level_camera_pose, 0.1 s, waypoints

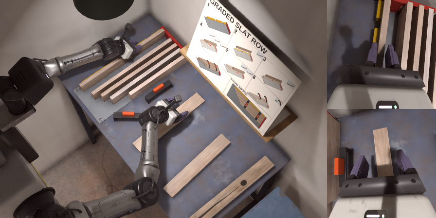R 8 1718 805, 61 61 51, 65 0 -76, 72. L -176 1732 1118, 59 65 47, 63 -1 -78, 23. Camera 1800, -3 91 42, 100 3 0
R502930451561561551565500424072 L456933529559565547563499422023

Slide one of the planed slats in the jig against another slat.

R502930451560561551565501424072 L456931529560564548562500422023
